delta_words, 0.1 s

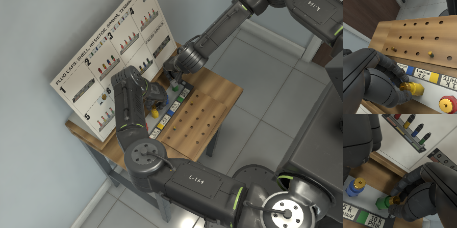R -11 1105 598, 14 98 -13, -69 19 70, 11, tips 12 27 105, 21 51 106, 5 51 105, -8 35 51, -18 33 46. L -78 1105 499, -18 98 -7, -92 -19 -33, 12, tips 12 -26 105, 20 -51 106, 6 -51 106, -8 -35 51, -18 -34 46. Base. Camera 1189, -2 92 39, 100 2 0

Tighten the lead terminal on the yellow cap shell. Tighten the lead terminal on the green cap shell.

R right 0 ccw 35 open 4t500498500i500502500m500503500r500500501l500500500 L left 1 near 1 ccw 35 open 5t500503500i500496500m500497500r500500500l500500500 B500500500
